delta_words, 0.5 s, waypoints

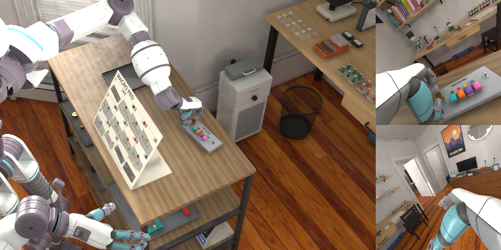R -139 1191 678, 60 58 55, 69 -4 -72, 119, tips 21 -14 152, 30 130 154, 6 130 155. L 63 1663 1479, 6 100 4, -74 7 -66, 8, tips 24 -36 133, 27 -73 136, 9 -55 82. Base. Camera 1702, 2 75 66, 100 -2 0

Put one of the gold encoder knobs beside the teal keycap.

R right 1t500500500 L down 13 near 1 tipaway 0 close 8t502492496i502511495m500499497 B500500500
